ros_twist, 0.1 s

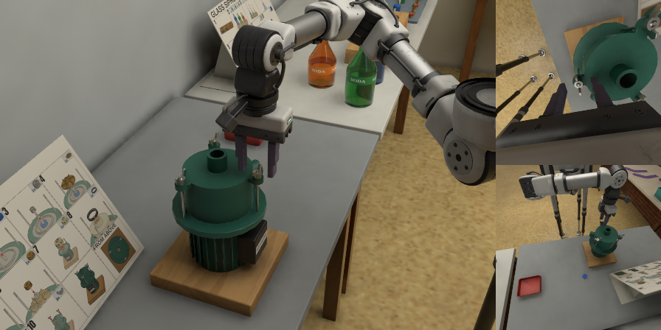R 604 142 275, 0 0 -100, 100 1 0, 46. Base. Camera 296 899 845, 33 -75 -57, -92 -39 -1

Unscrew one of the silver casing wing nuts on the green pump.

twist: {linear: {x: 0.007, y: -0.002, z: -0.012}, angular: {x: 0.00, y: 0.00, z: 0.00}}
gripper: {position: 0.046}
cmd_vel: {linear: {x: 0.000, y: 0.000}, angular: {z: 0.00}}
